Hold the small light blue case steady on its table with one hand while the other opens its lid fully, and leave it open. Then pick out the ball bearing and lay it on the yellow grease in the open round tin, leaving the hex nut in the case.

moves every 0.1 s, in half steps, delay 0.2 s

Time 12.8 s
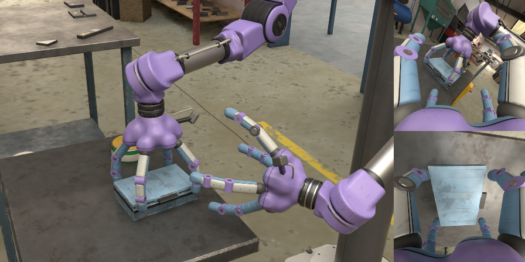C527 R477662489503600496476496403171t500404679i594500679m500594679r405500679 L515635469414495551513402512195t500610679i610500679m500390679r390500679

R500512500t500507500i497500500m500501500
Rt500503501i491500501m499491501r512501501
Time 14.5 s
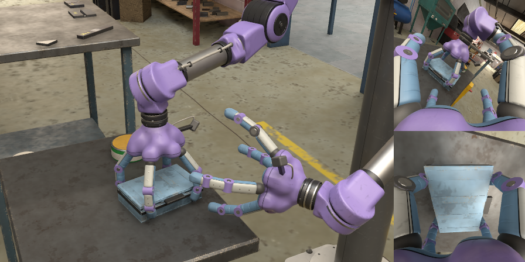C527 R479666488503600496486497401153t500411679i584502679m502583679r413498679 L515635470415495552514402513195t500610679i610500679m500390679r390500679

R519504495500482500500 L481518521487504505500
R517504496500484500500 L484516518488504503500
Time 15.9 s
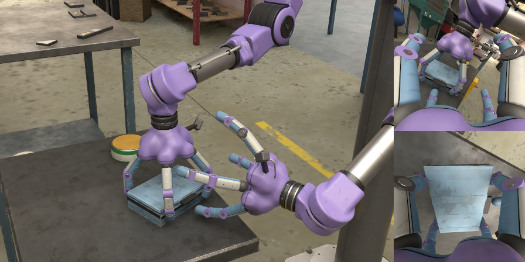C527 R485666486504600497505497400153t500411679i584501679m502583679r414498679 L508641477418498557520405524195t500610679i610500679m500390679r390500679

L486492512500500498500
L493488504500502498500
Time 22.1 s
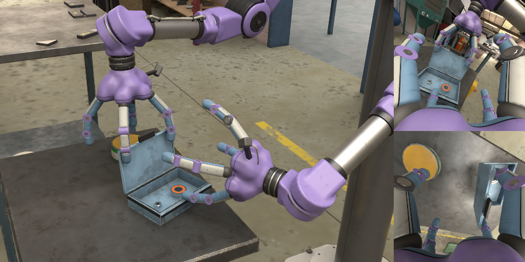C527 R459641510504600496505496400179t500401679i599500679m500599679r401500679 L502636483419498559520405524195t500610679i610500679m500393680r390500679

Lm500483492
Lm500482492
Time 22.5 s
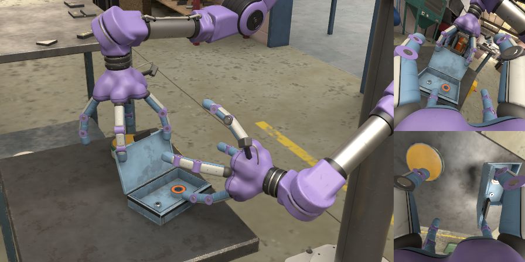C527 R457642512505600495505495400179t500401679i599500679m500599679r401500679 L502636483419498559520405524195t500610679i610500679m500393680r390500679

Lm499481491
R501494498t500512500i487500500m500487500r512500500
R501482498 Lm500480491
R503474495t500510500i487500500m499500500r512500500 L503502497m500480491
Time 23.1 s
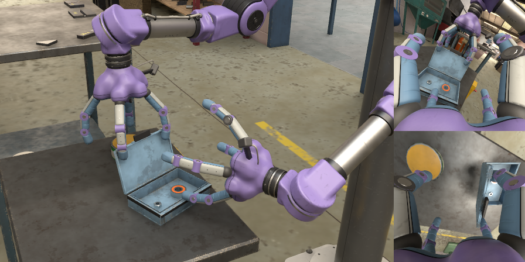C527 R458640511505600495505495400163t500410679i592501678m501592678r410500679 L502636483419497559520405524195t500610679i610500679m500393680r390500679

R503464497t500504500m500503500r512500500 L518468475500508498500
R507464494t500507500r512500500 L528454464500508500500m499496497
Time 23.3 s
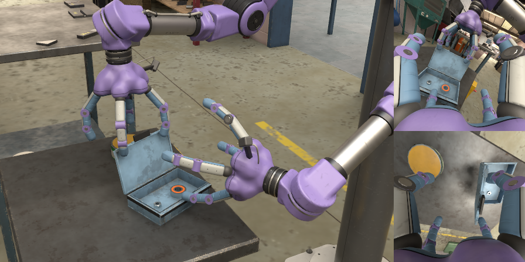C527 R458636511504600495505495400163t500414679i591500679m500596679r417500679 L502635483420497560521405524195t500610679i610500679m501385677r390500679

R508466492502500500500t500507500i501500500r512500500 L541442457m500512505
R512470491t500507500r512500500 L545440458m500516507
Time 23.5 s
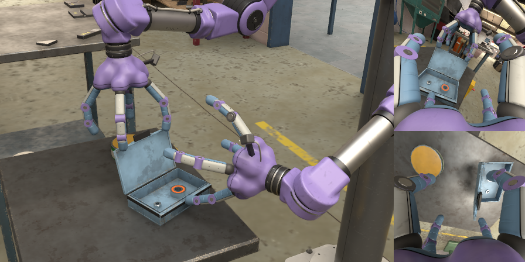C527 R458634511504600495505495400162t500416679i595500679m500597679r423500679 L504632481421498561521405523195t500610679i610500679m500374672r390500679

R516476490r512500500 L544446468
R521480486t500503500r512500500 L533456483502500500500m500507503
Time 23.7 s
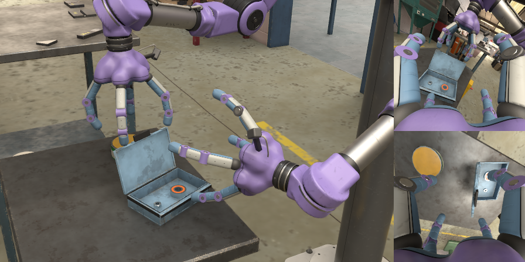C527 R460629510504600496505496400157t500421679i595500679m500598679r432500679 L509625475422498563521405523195t500610679i610500679m500381674r390500679

R527488483t500503500r512500500 L521470495502498500500
R532494479500500502500t500503500r512500500 L513482501
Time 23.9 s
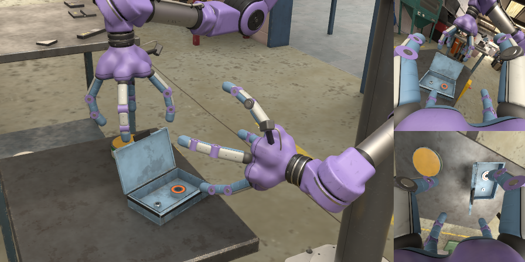C527 R461627509504600496505496400154t500424679i596500679m500598679r439500679 L514619472422498563521405523195t500610679i610500679m500388678r390500679

R534498481t500504500r512500500
R536498479t500504500r512500500 L500498502500500502500
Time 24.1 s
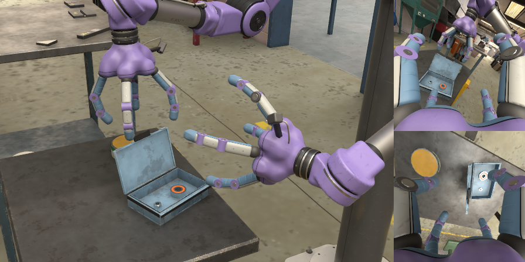C527 R464626507504600496505496400153t500425679i596500679m500598679r444500679 L515617472422499562520405523195t500610679i610500679m500390678r390500679

R538500478502500500500t500504500r512500500
R538500478t500508500r512500500
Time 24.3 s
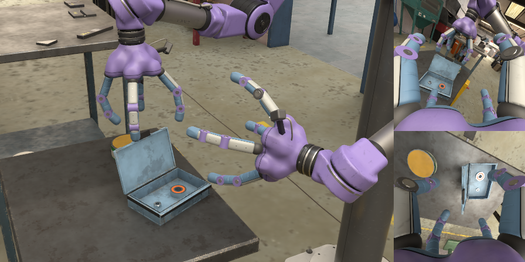C527 R468625505503600496505496400151t500428679i596500679m500598679r453500679 L516616472422498562520405523195t500610679i610500679m500390678r390500679

R537500476t500511500r507500500
R538500478500498500500t500511500r506500500
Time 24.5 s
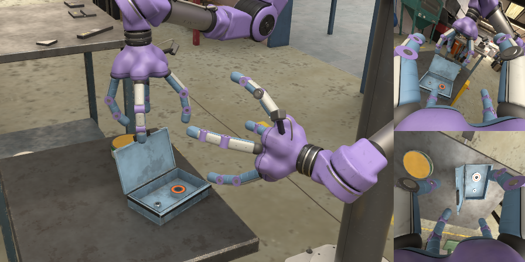C527 R471625503503600497505497400149t500430679i596500679m500598679r458500679 L516616472422498562521405523195t500610679i610500679m500390678r390500679

R538502478t500512500r504500500
R538500478502500500500t500512500
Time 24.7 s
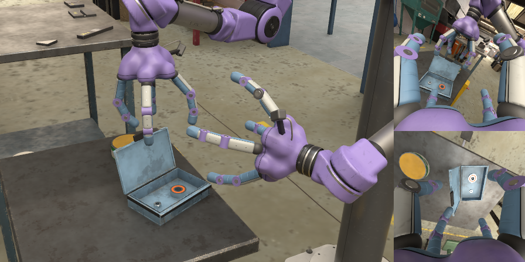C527 R476625500503600497505497400141t500438679i596500679m500598679r465500679 L516616472422498562521405523195t500610679i610500679m500390678r390500679

R536500479t500513500
R536502479500500502500t500513500
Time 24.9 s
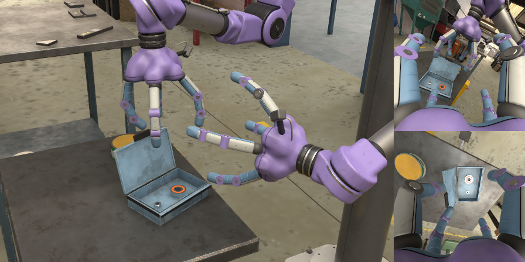C527 R480625498503600497505497400134t500445679i596500679m500598679r467500679 L516616472422498562521405523195t500610679i610500679m500390678r390500679

R534504479t500513500
R530508482t500513500
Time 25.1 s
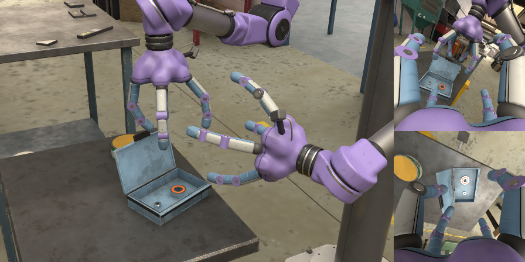C527 R484625496503600498505498400125t500453679i596500679m500598679r468500679 L516616472422498562521405523195t500610679i610500679m500390678r390500679

R525514485502500500500t500503498i492500501m500492501r506500497
R516520490t500509495i476500502m500476502r517500492
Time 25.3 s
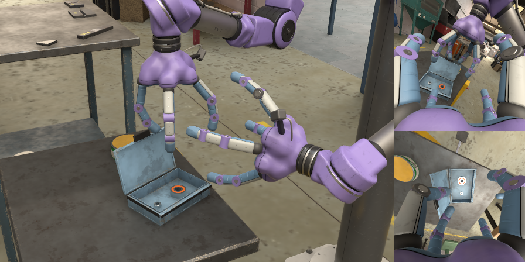C527 R487626493502600497505497400117t500461679i596500679m500598679r468500679 L516616472422498562521405523195t500610679i610500679m500390678r390500679

R511526493t500503500i490500500m500490500r499500500
R505532497t500501501i491500499m500491499
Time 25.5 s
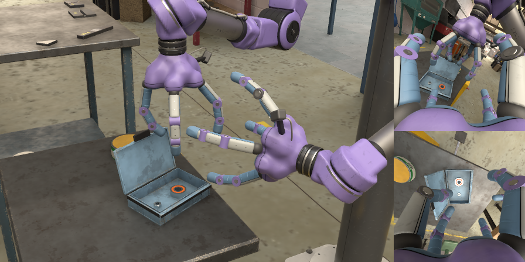C527 R489627492502600498505498400112t500465679i594500679m500596679r469500679 L516616472422498562521405523195t500610679i610500679m500390678r390500679

R502536500t500499503i491500499m500492499
R500536502500498502500t500500501m500490499
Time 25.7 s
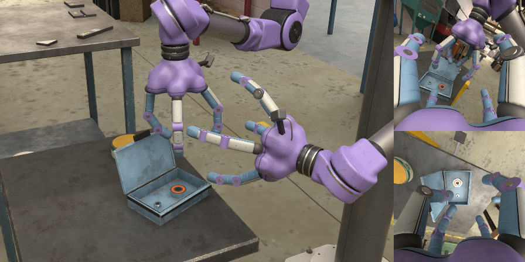C527 R491630492502600499505498400094t500469677i580500680m500582680r475500676 L516616472422498562521405523195t500610679i610500679m500390678r390500679

R499538502i488500500m500489500
R500538502i488500500m500488500
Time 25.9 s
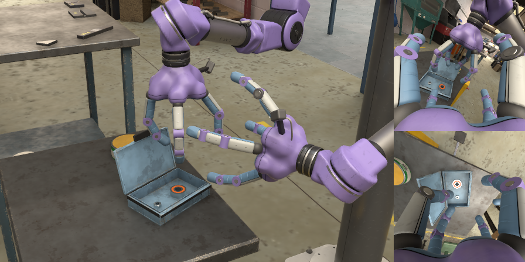C527 R491633491502600498505498400094t500467678i578500679m500580679r470500678 L516616472422498562521405523195t500610679i610500679m500390678r390500679

R499538502i488500500m500488500
R499538502500500502500i488500500m500488500
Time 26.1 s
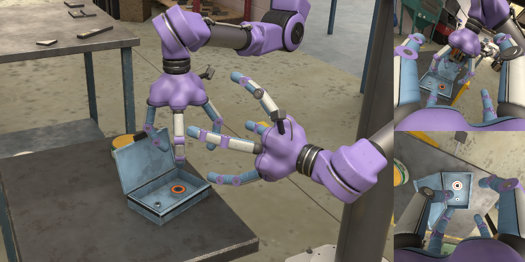C527 R491637492502600499506499400086t500468679i571500679m500573679r468500679 L516616472422498562521405523195t500610679i610500679m500390678r390500679

R498538500i488500500m500488500
R500538500i487500500m500488500
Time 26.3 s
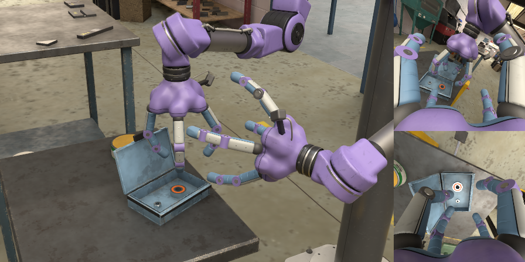C527 R491642492502600499506499400077t500468679i562500679m500564679r468500679 L516616472422498562521405523195t500610679i610500679m500390678r390500679

R499538502i487500500m500488500
R499536502500500502500i487500500m500488500
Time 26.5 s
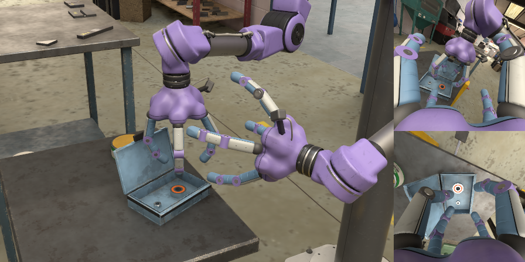C527 R490646492501600499506499400070t500468679i555500679m500558679r468500679 L516616472422498562521405523195t500610679i610500679m500390678r390500679

R499532502i487500500m500488500
R500526500i487500500m500487500
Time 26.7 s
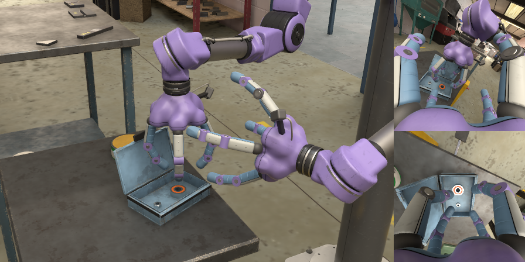C527 R490650492501600499506499400063t500468679i547500679m500551679r468500679 L516616472422498562521405523195t500610679i610500679m500390678r390500679

R500520500i494500499m500487500
R500512500i494500499m500494500
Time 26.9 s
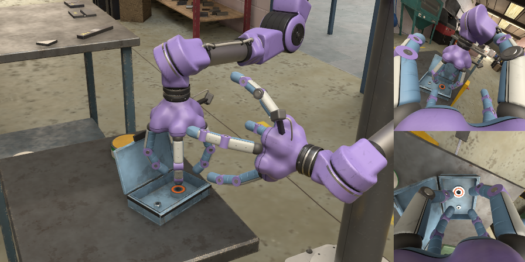C527 R490653492501600500506500400058t500468679i542500679m500545679r468500679 L516616472422498562521405523195t500610679i610500679m500390678r390500679

R500506500m500494499
Rt500508497i488500496m500490496r511500496
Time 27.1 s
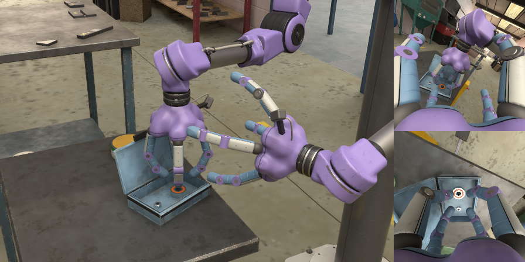C527 R490655492500600500506500400049t500468679i535500679m500536679r468500679 L516616472422498562521405523195t500610679i610500679m500390678r390500679

Rt500501500i498500500m500497500r500500501
Rt500499501i501500501r499500501
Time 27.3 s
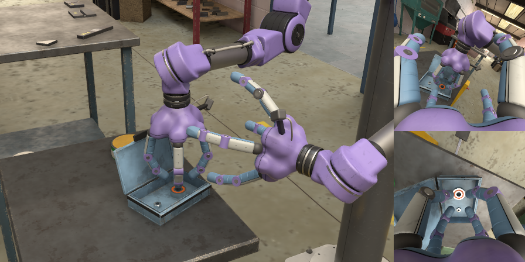C527 R490656492500600500506500400047t500468679i533500679m500535679r468500679 L516616472422498562521405523195t500610679i610500679m500390678r390500679

R500502500r495500502
R500512500
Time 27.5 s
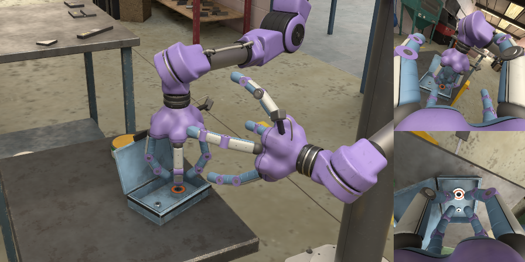C527 R490656492500600500506500400039t500472678i528500677m500530678r472500678 L516616472422498562521405523195t500610679i610500679m500390678r390500679

R500524500500502500500t500499500
R500534500
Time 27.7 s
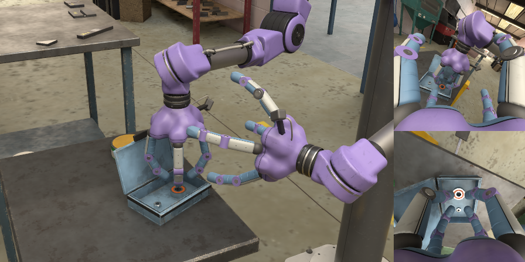C527 R490656492500600499506499400043t500469679i531500679m500531679r469500679 L516616472422498562521405523195t500610679i610500679m500390678r390500679

R498538500
R498534500
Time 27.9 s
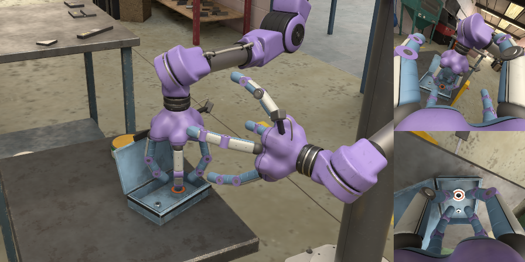C527 R490659492500600500505499400043t500469679i532500679m500531679r469500679 L516616472422498562521405523195t500610679i610500679m500390678r390500679

R498526500500502502500
R500518500
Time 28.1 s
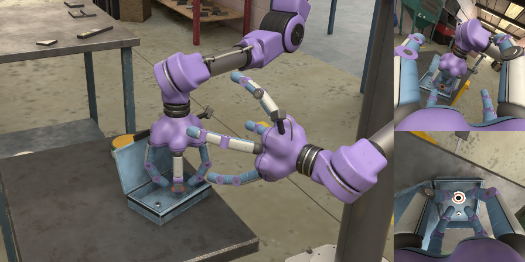C527 R490662492501600500505500400044t500468679i532500679m500531679r469500679 L516616472422498562521405523195t500610679i610500679m500390678r390500679

R500514502500500500500
hold
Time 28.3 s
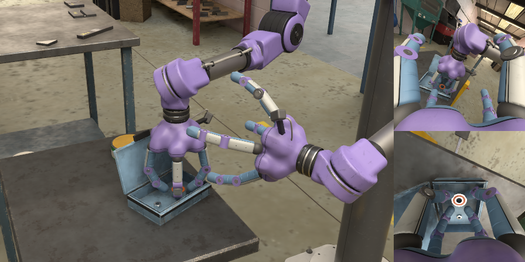C527 R490665492500600500505500400044t500468679i532500679m500531679r469500679 L516616472422498562521405523195t500610679i610500679m500390678r390500679

R500502500
hold
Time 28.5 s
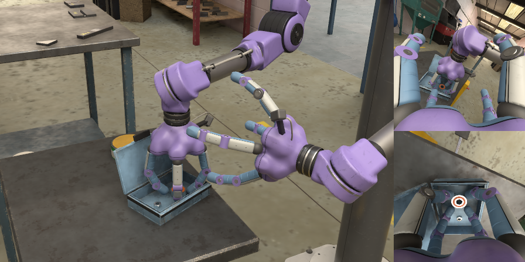C527 R490667492500600500505500400044t500469679i532500679m500531679r469500679 L516616472422498562521405523195t500610679i610500679m500390678r390500679

hold
Rt500511500i489500500m500489500r511500500
Rt500504498i495500498m500495498r505500498
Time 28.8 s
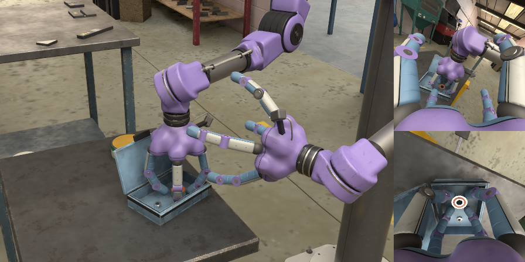C527 R490667492500600500505500400044t500468679i532500679m500531679r469500679 L516616472422498562521405523195t500610679i610500679m500390678r390500679

Rt500507496i489500495m500489495r511500495
R500504500t500508494i486500492m500486492r513500492
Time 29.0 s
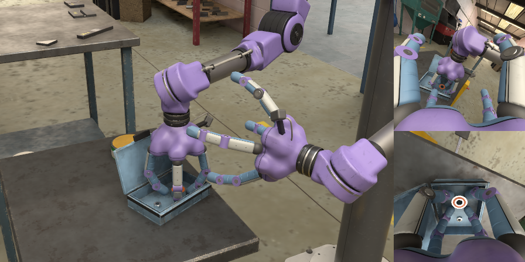C527 R490667492500600500505500400041t500470679i531500679m500530679r470500679 L516616472422498562521405523195t500610679i610500679m500390678r390500679

Rm501487493r512500494
Rm501488494
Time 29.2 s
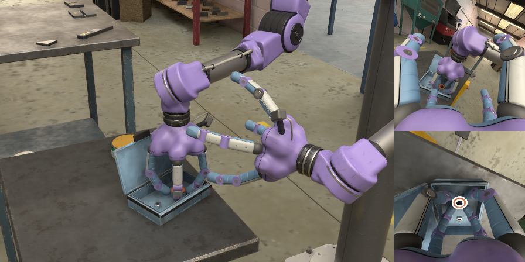C527 R490667492500600500505500400037t500472678i529500679m500528679r473500678 L516616472422498562521405523195t500610679i610500679m500390678r390500679

hold
Ri487499494r511501495
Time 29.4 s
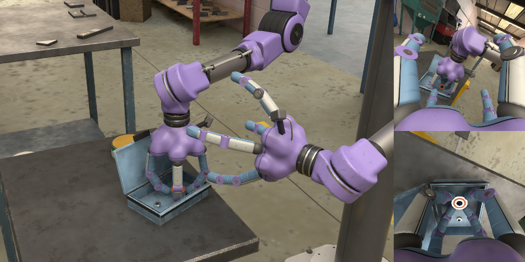C527 R490667492500600500505500400035t500472678i528500678m500527678r474499678 L516616472422498562521405523195t500610679i610500679m500390678r390500679

hold
hold
R500496500
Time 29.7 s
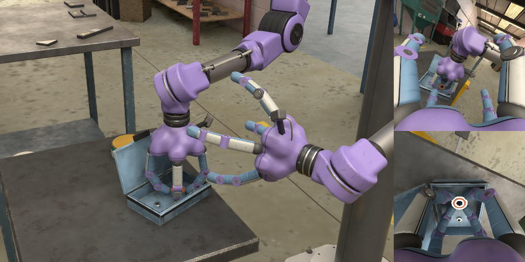C527 R490667492500600500505500400035t500472678i528500678m500527678r474500678 L516616472422498562521405523195t500610679i610500679m500390678r390500679

R500490500
R500480500
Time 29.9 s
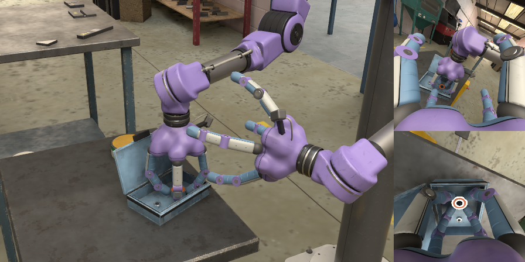C527 R490667492500600500505500400035t500472678i528500678m500527678r474500678 L516616472422498562521405523195t500610679i610500679m500390678r390500679

R502470500
R503458497
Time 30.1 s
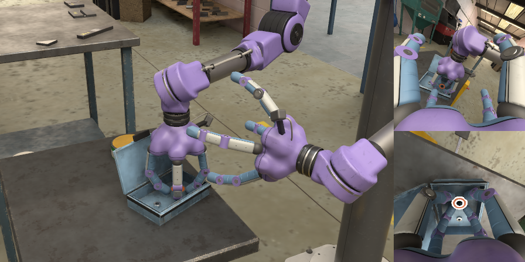C527 R490666492500600500505500400035t500472678i528500678m500527678r474500678 L516616472422498562521405523195t500610679i610500679m500390678r390500679

R505452495
R503456495
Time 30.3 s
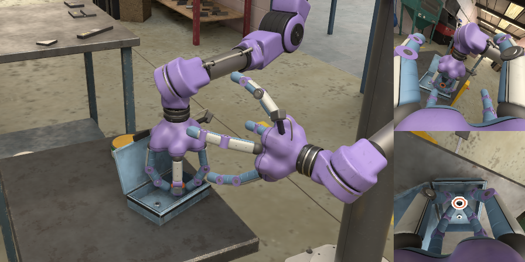C527 R490663492500600500505500400035t500472678i528500678m500527678r474500678 L516616472422498562521405523195t500610679i610500679m500390678r390500679

R503464497
R500480500
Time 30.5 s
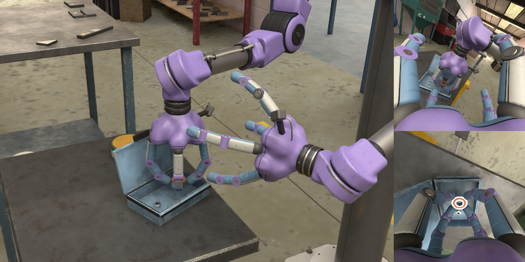C527 R491657492500600500505500400035t500472678i528500678m500527678r474500678 L516616472422498562521405523195t500610679i610500679m500390678r390500679

R500492500
hold
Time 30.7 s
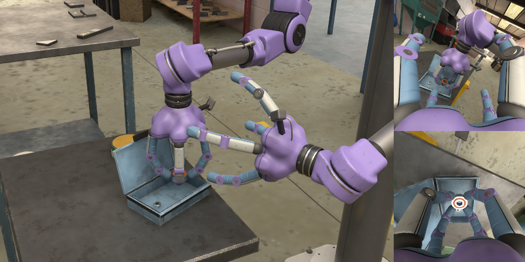C527 R491654491500600500505500400035t500472678i528500678m500527678r474500678 L516616472422498562521405523195t500610679i610500679m500390678r390500679

hold
R500488502500502500500
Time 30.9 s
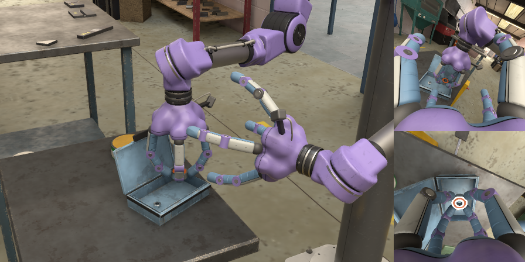C527 R491653492500600500505500400035t500472678i528500678m500527678r474500678 L516616472422498562521405523195t500610679i610500679m500390678r390500679

R500476506
R501462512499504502500
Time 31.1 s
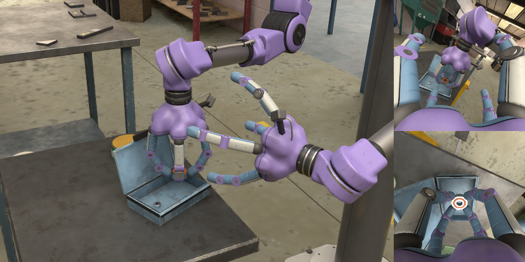C527 R491653492500600500505500400035t500472678i528500678m500527678r474500678 L516616472422498562521405523195t500610679i610500679m500390678r390500679

R503454518499506504500
R503446522499508504500
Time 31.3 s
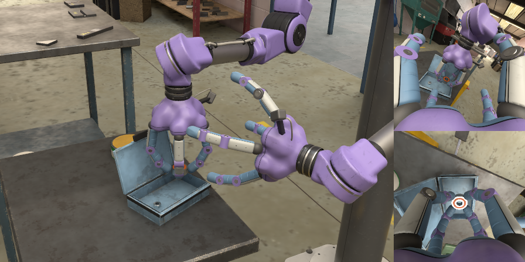C527 R491649493499600499503499400035t500472678i528500678m500527678r474500678 L516616472422498562521405523195t500610679i610500679m500390678r390500679

R501440529499508504500
R493432539499510504500
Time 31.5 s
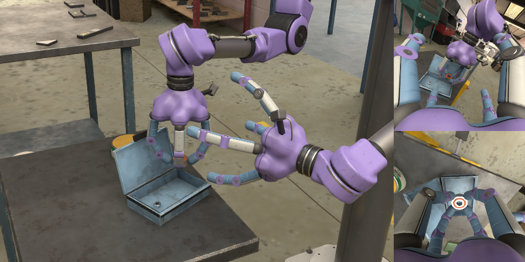C527 R491643495497600499500499400035t500472678i528500678m500527678r474500678 L516616472422498562521405523195t500610679i610500679m500390678r390500679

R486430549499512504500
R470440561499514504500
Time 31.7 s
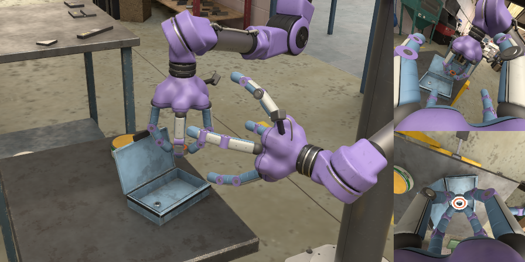C527 R491638498496600498498498400035t500472678i528500678m500527678r474500678 L516616472422498562521405523195t500610679i610500679m500390678r390500679

R457454573499516504500
R446474578499516502500
